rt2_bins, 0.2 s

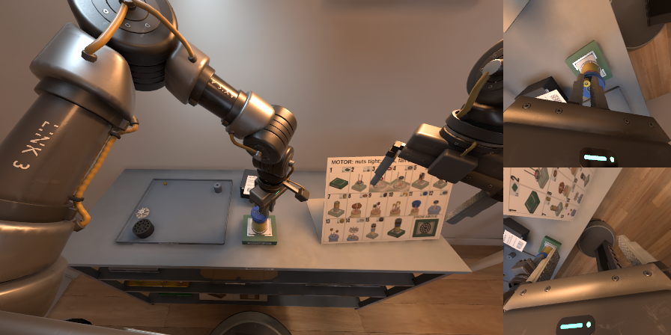R 360 -268 339, 0 0 -100, -64 -77 0, 110. L 429 -10 145, 0 0 -100, -77 64 0, 13. Base. Camera 133 8 589, 73 8 -67, 11 -99 0

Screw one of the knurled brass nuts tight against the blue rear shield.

0 128 128 128 128 128 128 0 127 129 128 128 128 93 255 128 128 128
